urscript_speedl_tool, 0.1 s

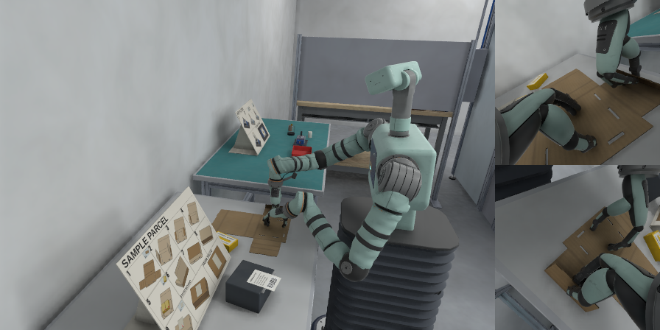R 148 767 1357, 11 87 48, -20 50 -84, 0, tips 13 32 103, 17 40 105, 3 41 102. L 134 771 1231, 3 94 35, 97 6 -23, 50, tips 13 -8 104, 17 -71 105, 4 -70 105. Base. Camera 787, 1 38 92, 100 -2 0

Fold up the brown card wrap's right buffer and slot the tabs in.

speedl(in_tool([-0.003, 0.001, -0.037, 0.45, -0.02, 0.02]), a=5) # right
rq_move(255) # right
set_thumb([0.000, 0.000, 0.000]) # right
set_index([0.000, 0.000, 0.000]) # right
set_middle([-0.008, 0.012, 0.013]) # right
speedl(in_tool([0.000, 0.000, 0.000, 0.00, 0.00, 0.00]), a=5) # left
rq_move(77) # left
set_thumb([0.000, 0.000, 0.000]) # left
set_index([0.000, 0.000, 0.000]) # left
set_middle([0.000, 0.000, 0.000]) # left
set_base([0.000, 0.000, 0.00])
